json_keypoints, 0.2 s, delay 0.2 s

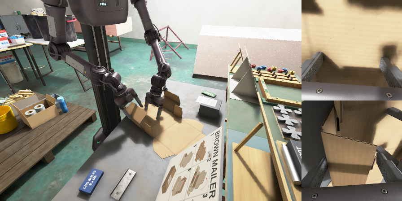R 418 -101 86, 39 30 -87, -7 95 29, 84. L 433 13 17, -1 -22 -97, 100 -6 0, 100. Base. Camera 951 -504 605, -59 58 -56, 70 71 0
{"right": {"points": [371.2, -136.0, 190.5, 421.6, -150.3, 70.6, 413.8, -50.9, 100.8]}, "left": {"points": [434.0, 39.8, 133.4, 492.4, 9.4, 16.5, 372.7, 16.1, 16.5]}, "base": [0.0, 0.0, 0.000]}

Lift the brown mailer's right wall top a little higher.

{"right": {"points": [378.2, -152.6, 215.4, 420.6, -197.5, 97.7, 422.0, -84.1, 110.3]}, "left": {"points": [431.9, 40.6, 122.1, 490.2, 10.4, 5.2, 370.6, 16.8, 5.2]}}
